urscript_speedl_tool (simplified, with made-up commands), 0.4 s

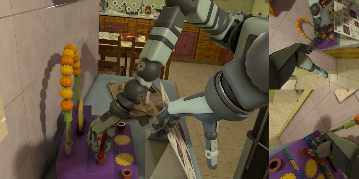R -63 459 571, -2 100 1, -93 -2 -37, 9, tips 12 28 105, 17 50 105, 3 50 105, -10 50 102. L 104 237 312, 0 100 0, 65 1 -76, 81, tips 13 10 103, 18 -89 104, 3 -89 105, -11 -90 102. Base. Camera 614, 3 41 91, 100 -8 0

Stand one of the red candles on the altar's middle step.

right: speedl(in_tool([0.009, -0.008, -0.008, -0.08, 0.05, -0.13]), a=5)
right: rq_move(192)
right: set_thumb([0.000, -0.018, -0.001])
right: set_index([-0.001, 0.019, -0.001])
right: set_middle([0.000, 0.017, 0.000])
right: set_ring([0.000, 0.021, 0.001])
left: speedl(in_tool([0.000, 0.000, 0.000, 0.00, 0.00, 0.00]), a=5)
left: rq_move(0)
left: set_thumb([0.000, 0.000, 0.000])
left: set_index([0.000, 0.000, 0.000])
left: set_middle([0.000, 0.000, 0.000])
left: set_ring([0.000, 0.000, 0.000])
set_base([0.000, 0.000, 0.000])
